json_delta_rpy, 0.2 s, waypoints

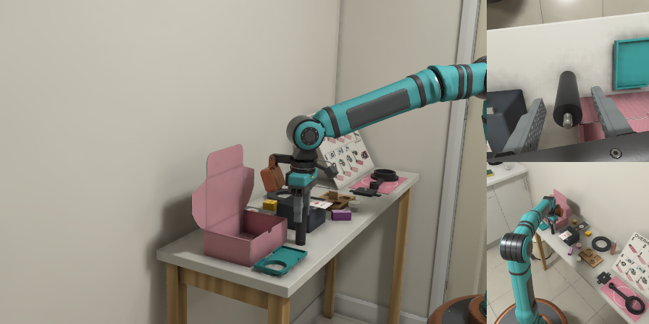R 365 626 86, 0 0 -100, -50 87 0, 54. Camera -632 1549 558, 79 -57 -24, -58 -81 2

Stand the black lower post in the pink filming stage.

{"arm": {"position": {"x": -0.6, "y": 0.1, "z": -1.4}, "rotation": {"roll": -0.1, "pitch": 0.1, "yaw": 0.0}, "grip": 0.19}}
